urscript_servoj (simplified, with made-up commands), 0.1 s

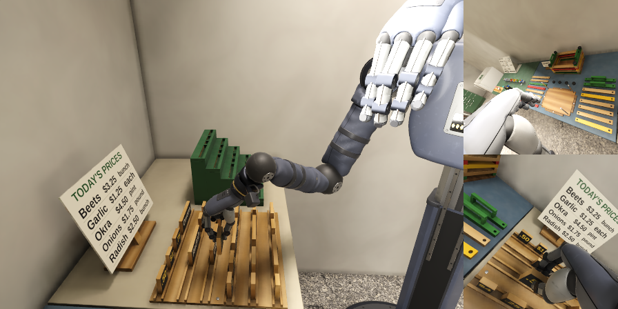R joints 13 15 9 105 -11 -90 37, 522 -410 129, 1 0 -100, 66 -75 1, 7, tips 15 37 125, 24 59 125, 6 59 125, -9 40 59, -21 39 53. L joints 118 7 -81 87 81 -97 79, 505 -68 535, 0 0 -100, -100 0 0, 96, tips 15 12 123, 21 -106 124, 4 -106 125, -13 -107 122, -28 -104 102. Torso joints 803. Base. Camera 900 52 633, -62 -67 -41, -72 69 -3
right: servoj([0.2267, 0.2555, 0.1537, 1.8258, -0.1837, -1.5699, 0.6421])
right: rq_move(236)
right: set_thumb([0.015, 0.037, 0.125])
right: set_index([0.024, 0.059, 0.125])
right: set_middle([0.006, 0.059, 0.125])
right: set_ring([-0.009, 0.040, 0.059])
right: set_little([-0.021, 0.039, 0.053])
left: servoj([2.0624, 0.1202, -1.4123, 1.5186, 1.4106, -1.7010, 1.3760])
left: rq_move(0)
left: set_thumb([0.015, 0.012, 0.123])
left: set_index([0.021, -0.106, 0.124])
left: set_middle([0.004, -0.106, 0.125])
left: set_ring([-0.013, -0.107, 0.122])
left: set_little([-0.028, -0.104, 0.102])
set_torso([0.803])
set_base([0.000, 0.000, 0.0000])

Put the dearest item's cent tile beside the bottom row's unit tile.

right: servoj([0.0983, 0.2883, 0.2311, 2.0139, -0.1169, -1.6449, 0.6080])
right: rq_move(255)
right: set_thumb([0.016, 0.051, 0.120])
right: set_index([0.023, 0.051, 0.123])
right: set_middle([0.006, 0.051, 0.122])
right: set_ring([-0.009, 0.041, 0.056])
right: set_little([-0.021, 0.040, 0.052])
left: servoj([2.0611, 0.1207, -1.4135, 1.5204, 1.4090, -1.6999, 1.3773])
set_torso([0.804])
